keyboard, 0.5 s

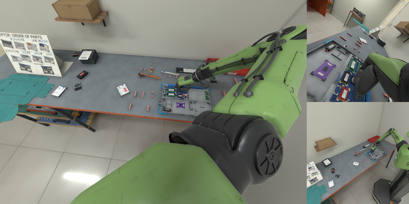R 188 592 449, -4 100 3, -98 -4 17, 0, tips 25 45 84, 17 49 125, 6 44 79, -10 40 69. Base. Camera 630, 0 86 52, 100 0 0

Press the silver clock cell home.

> d3 w1 thumb -2 -2 -1 index 0 -1 0 middle 0 1 -4 ring 0 0 -2
